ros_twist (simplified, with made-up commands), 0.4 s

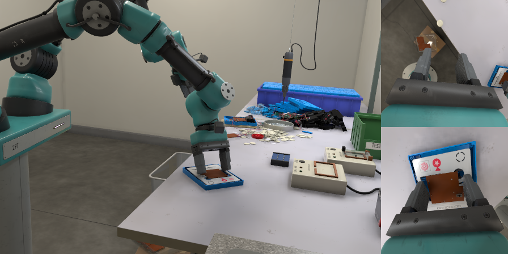R 749 -179 33, 25 -38 -89, -84 -54 0, 67. L 639 166 183, 36 24 -90, 55 -83 0, 48. Camera 787 -1187 384, -11 97 -23, 99 12 6

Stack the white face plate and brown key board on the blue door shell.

right_twist: {linear: {x: 0.000, y: 0.000, z: 0.000}, angular: {x: 0.00, y: 0.00, z: 0.00}}
right_gripper: {position: 0.082}
left_twist: {linear: {x: 0.000, y: 0.000, z: 0.000}, angular: {x: 0.00, y: 0.00, z: 0.00}}
left_gripper: {position: 0.048}
